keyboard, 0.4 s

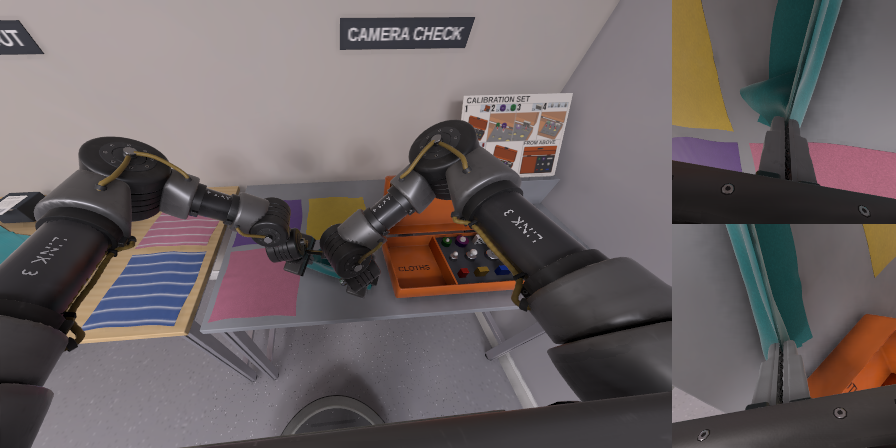R 82 599 352, 16 89 43, 31 -46 83, 2. L -85 598 416, 16 89 42, -32 45 -83, 2. Base. Head -5 46. Camera 658, 0 72 69, 100 0 0

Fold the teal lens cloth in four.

R> a6 f18 s18 i3 l1 x1 L> a7 f19 s18 i3 l1 x1
